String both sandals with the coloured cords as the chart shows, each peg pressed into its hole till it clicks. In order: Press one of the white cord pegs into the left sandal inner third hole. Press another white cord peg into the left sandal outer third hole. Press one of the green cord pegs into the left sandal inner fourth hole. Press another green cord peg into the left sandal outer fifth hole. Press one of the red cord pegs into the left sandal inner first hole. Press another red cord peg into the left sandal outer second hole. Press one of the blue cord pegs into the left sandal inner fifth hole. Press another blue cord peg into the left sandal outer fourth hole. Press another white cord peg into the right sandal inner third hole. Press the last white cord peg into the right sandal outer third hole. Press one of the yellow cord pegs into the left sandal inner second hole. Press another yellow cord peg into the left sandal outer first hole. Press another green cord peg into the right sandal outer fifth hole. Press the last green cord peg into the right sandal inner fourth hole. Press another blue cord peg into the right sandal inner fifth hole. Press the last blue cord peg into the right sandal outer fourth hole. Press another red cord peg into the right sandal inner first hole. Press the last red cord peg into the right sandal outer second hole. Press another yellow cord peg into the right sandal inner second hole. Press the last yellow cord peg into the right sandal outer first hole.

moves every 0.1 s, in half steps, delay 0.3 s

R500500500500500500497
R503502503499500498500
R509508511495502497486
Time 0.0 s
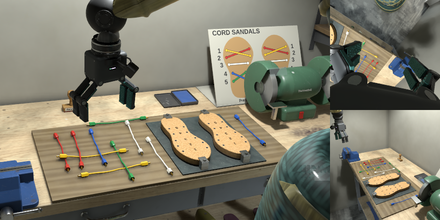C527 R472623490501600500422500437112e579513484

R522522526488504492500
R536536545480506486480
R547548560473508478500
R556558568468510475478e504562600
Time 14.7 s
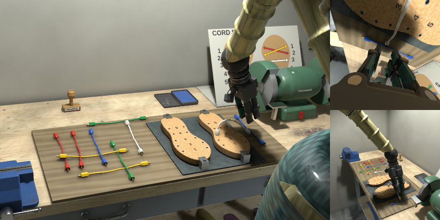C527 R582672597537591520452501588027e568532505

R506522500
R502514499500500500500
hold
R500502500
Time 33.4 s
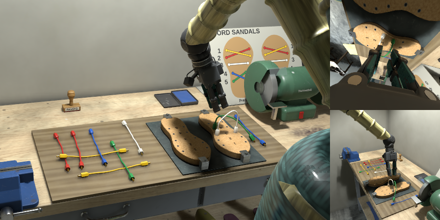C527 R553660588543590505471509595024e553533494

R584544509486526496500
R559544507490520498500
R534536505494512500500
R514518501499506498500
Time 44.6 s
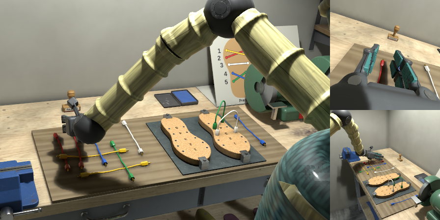C527 R439679572466542584593500538041e539565513

R498522510
R499514508
hold
R500502500
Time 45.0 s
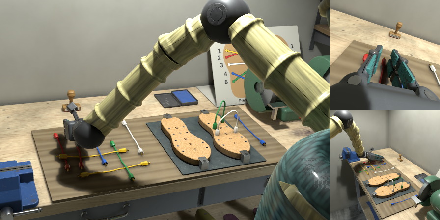C527 R438684574465542583592500539025e537570515

R502500499500500500475
hold
R500500500
hold
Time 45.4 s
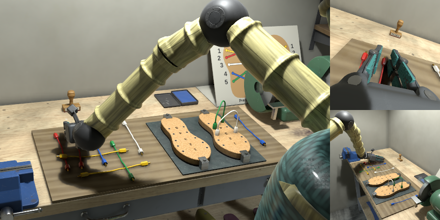C527 R438686575465542583592500539025e537572515

hold
hold
hold
hold
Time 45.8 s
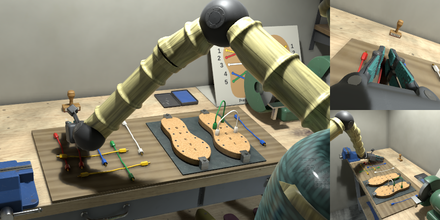C527 R438686575465542583592500539013e537572515

hold
hold
hold
R502486499
R504468499499498498500
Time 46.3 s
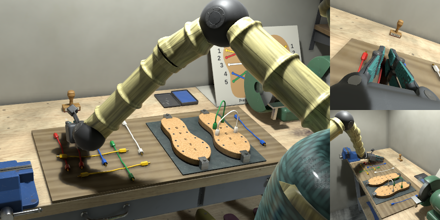C527 R438686575465542583592500539013e537572515

R511434501495492497500e536440495
R517408501490486495500e559416494
R521390503486482493500e580404497
R522386504482478492500e588404495
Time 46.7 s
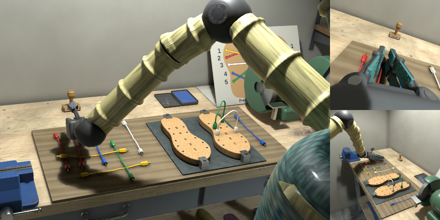C527 R439682575464543583592500540013e539569515

R524384506482474489500e588404485
R526386506482474489500
R537398503483476486500
R549410502484478487500
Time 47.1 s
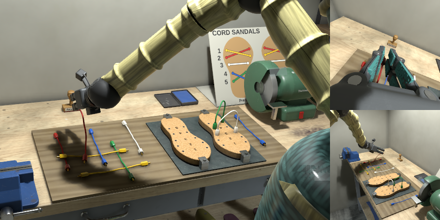C527 R442661576456552574586500551013e554550514

R561428500485478489500
R574450500487478488500
R579466500488480486500
R584480499488480486500e627508562
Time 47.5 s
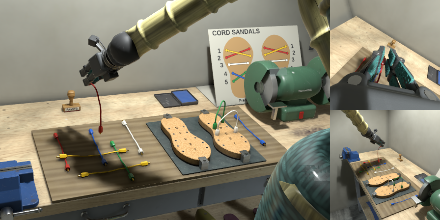C527 R450639576449564558575500566013e570532508

R585492498488480486500e634526572
R590496497488478486500e640544577
R598498497487478485500e644556574
R607500495487476482500e643560564
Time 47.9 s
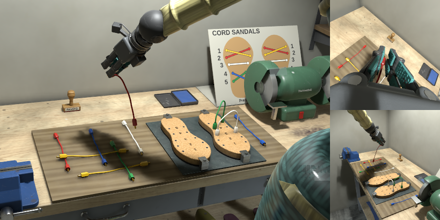C527 R469630576447573543563499578013e594527514

R611500494489474481500e635562552
R613500493489472481500e625560537
R615498493489472478500
R614498491490474477500
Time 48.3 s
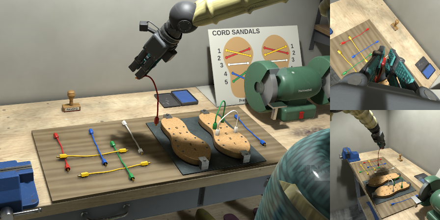C527 R491630575450582528549500587013e624537528

R614500491492474478500
R613500490492472478500
R613500490493472477500
R614500491495474476500
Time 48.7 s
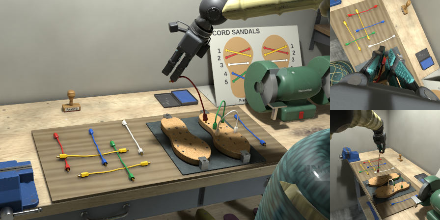C527 R516629574458590514530499595013e649548533

R613502490496474474500
R611506488498474476500
R609520488499474474500
R596538488499474474500
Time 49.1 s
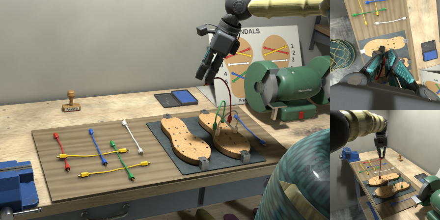C527 R540629572471596503510500599013e668556532

R570566489500474476500
R543588492502476475500
R518598493504480470500
R496590495507486468500
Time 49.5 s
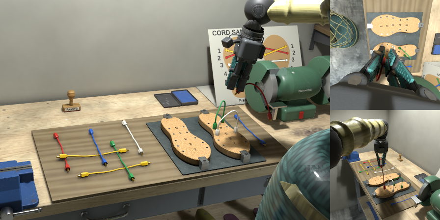C527 R562635569486599499491500600013e681563530

R481580493508494467500
R468568491510498465500
R458560488510500465500
R454556487508500467500e341462515
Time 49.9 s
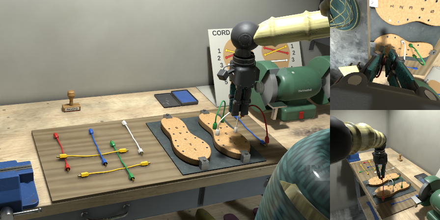C527 R565656568508600502478500597013e672562534

R460554490508500472500e354470505
R468548491506500479500e385488504
R482536494504500489500e434502507
R493522498
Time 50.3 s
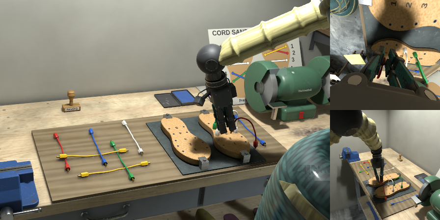C527 R556669566534594508477500597013e641553539

R499510498500500500500
hold
hold
hold
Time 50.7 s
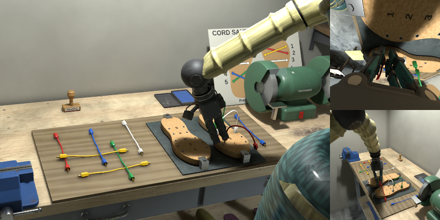C527 R553677565541591510478500597013e623552540

hold
hold
hold
hold
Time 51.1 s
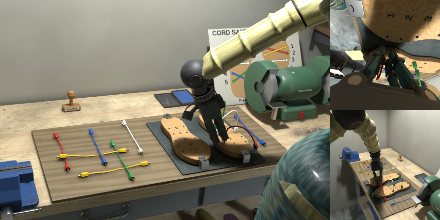C527 R552677565541591510477500597013e623552540

hold
hold
R499504498
R496510498
R497512500
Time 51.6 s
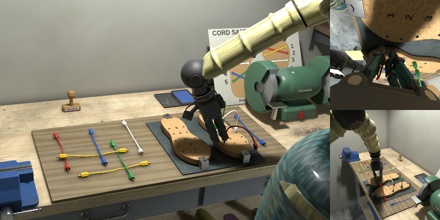C527 R553677565541591510477500597013e623552540

R497508500
R499506498
R502508499
R500510500
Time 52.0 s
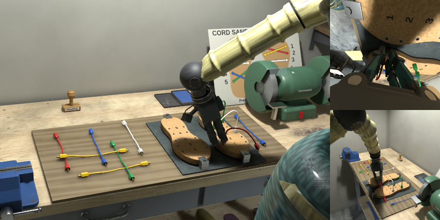C527 R552678565541591509477500597013e622553541

R500512500
hold
hold
hold
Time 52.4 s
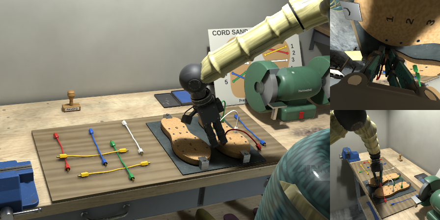C527 R552680565541591510478500597013e621554541

R500512500
R500516500
R500520500
R502520499
R503514500
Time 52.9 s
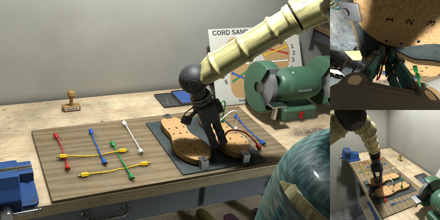C527 R552680565542590510478500597013e620554541

hold
R502514499
hold
hold
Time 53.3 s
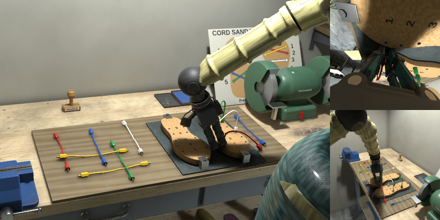C527 R552682565542590510477499597013e619555541

R502506499497500503510
R502500499497500503506
hold
R500494500
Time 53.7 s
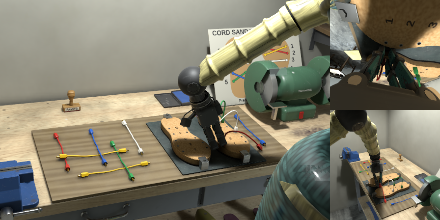C527 R552682565542590510477499597013e619555541

R496488498
R493476498
R489452496
R489428496501500502500
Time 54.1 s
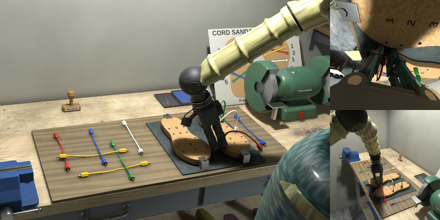C527 R552682565542590509477500597019e621555541

R500414497
R521416500498500501505
R555442508
R585472516500500500506
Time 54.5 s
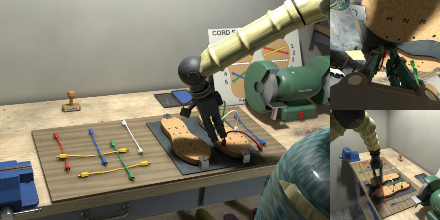C527 R550672565541591510477500597019e623550539

R602496520500500500500
R608510521498502501500
R602524520
R591534517
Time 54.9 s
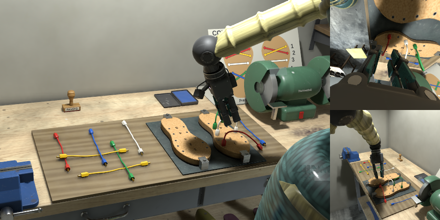C527 R561659566539591510477500597028e639546534

R566536512
R539530506502500499503
R515516503502500499503
hold
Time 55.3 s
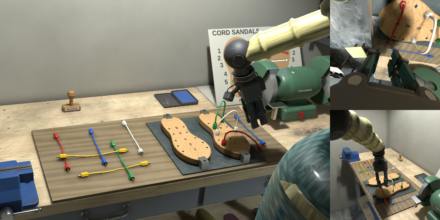C527 R581662570538592509478500597028e660552532

R500500500
hold
hold
hold
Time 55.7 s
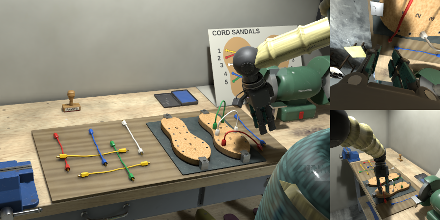C527 R588667572538592509478500597031e664554532

hold
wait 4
R501516502500492503496
R502536506501486504492
R507552508501480504500
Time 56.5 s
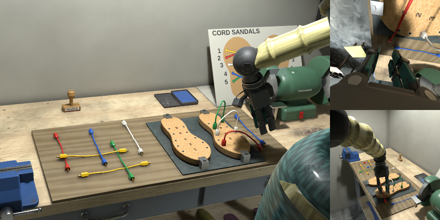C527 R588668572539592509478500597031e664554532

R508560509501478504500
R508552506501486504500
R505538503501494504500
R503524500501496502500
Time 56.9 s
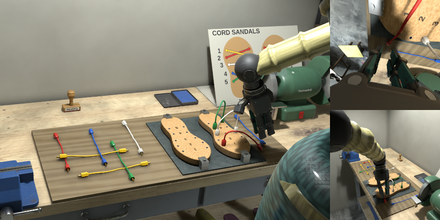C527 R589674573535593513468499595023e666557534

R503516500
R500508500
hold
hold
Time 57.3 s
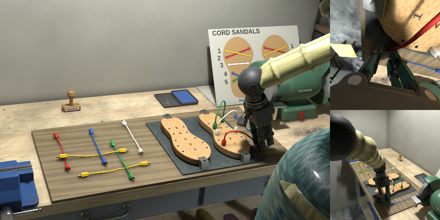C527 R590684574532593516462498592023e667562536

R499498498500500500477
hold
hold
R500498500
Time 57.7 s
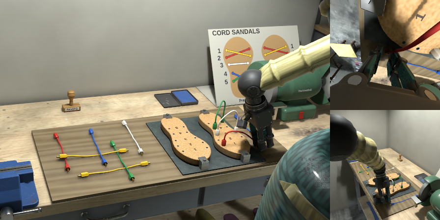C527 R591685574532593516461498592023e666562537

hold
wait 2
R497490500498500504500
R497478503495498510500
R500462506490494522500
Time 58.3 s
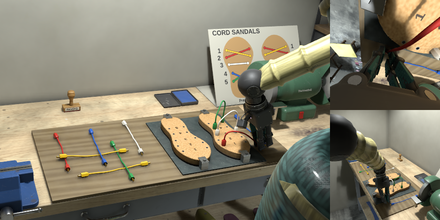C527 R591685574532593516461498592013e666562537

R499454508483492533500
R492456515479488540500
R481468521476486542500
R468484525476486542500
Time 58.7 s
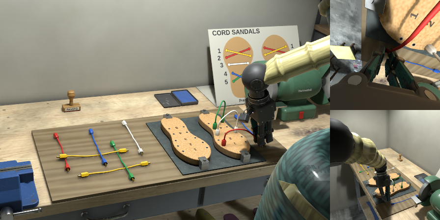C527 R590680575524596513460498591013e675565534

R461496526476488542500
R463506524476490537500
R466514522481490530500
R473518515489494518500
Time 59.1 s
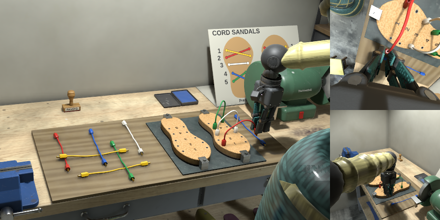C527 R586673579493600497451499587013e693581531

R485516507495498510500
R493508501
hold
hold
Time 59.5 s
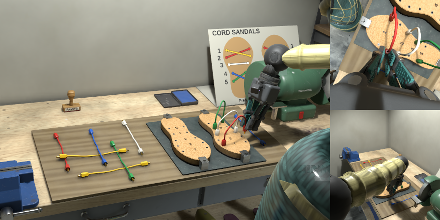C527 R579675584473595482445501584013e694589534

hold
R499498498
hold
R497496497
hold
